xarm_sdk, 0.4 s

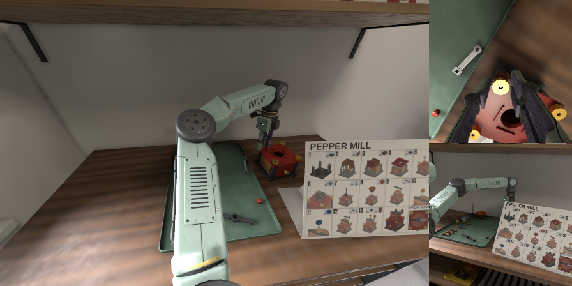R 801 -185 113, 0 0 -100, 70 -72 0, 33. Base. Camera 245 5 496, 82 5 -57, 6 -100 0
arm.set_servo_cartesian([801.1, -185.2, 112.9, 179.9, 0.1, 44.1])
arm.set_gripper_position(234)
base.move(0.0, 0.0, 0.0)

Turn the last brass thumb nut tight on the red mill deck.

arm.set_servo_cartesian([800.7, -185.7, 113.7, 179.9, 0.1, 79.7])
arm.set_gripper_position(107)
base.move(-0.2, 0.0, 0.0)
